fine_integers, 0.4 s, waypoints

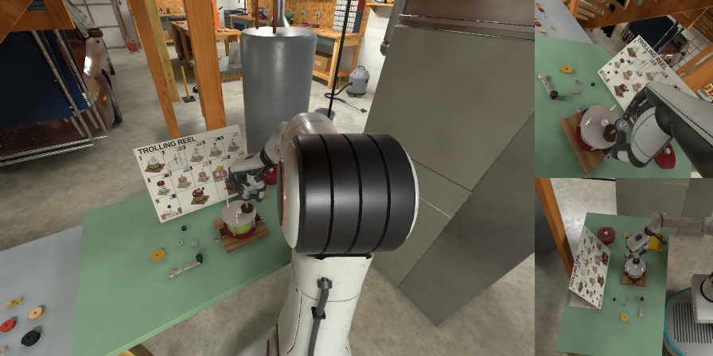R 537 -157 161, 2 1 -100, 92 39 2, 16, tips 24 39 155, 25 89 157, 9 64 89, -14 60 80, -31 59 72. Base. Camera 12 108 722, 64 -43 -63, -56 -83 0
53725,-15673,16128,17291,26085,344,1592,2405,3901,15519,2475,8866,15723,905,6378,8948,-1398,6035,7978,-3078,5930,7248,0,0,0

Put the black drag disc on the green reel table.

53819,-16310,19586,17288,26101,341,37,2496,4941,15145,2666,7827,15256,903,6381,8938,-1409,6036,7995,-3021,5926,7247,1,3,-2
